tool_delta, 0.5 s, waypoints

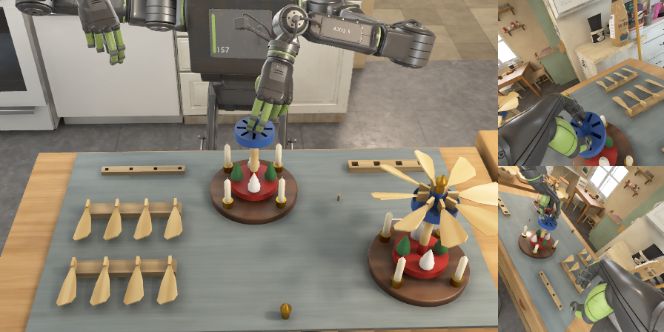R -302 699 1174, 1 100 0, 45 -1 -89, 32, tips 15 23 124, 24 70 125, 6 70 125, -10 40 66, -22 40 59. L 15 785 1040, -30 95 -7, 3 8 100, 32, tips 15 -23 124, 24 -70 125, 6 -70 126, -10 -41 61, -22 -40 55. Base. Camera 1008, 0 66 75, 100 0 0

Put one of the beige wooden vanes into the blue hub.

R500500500500500500501t500500500i500501500m500500500r500500500l500500500 L504499465499499502501t501500500i500499500m500499500r500500504l500500503 B500500500
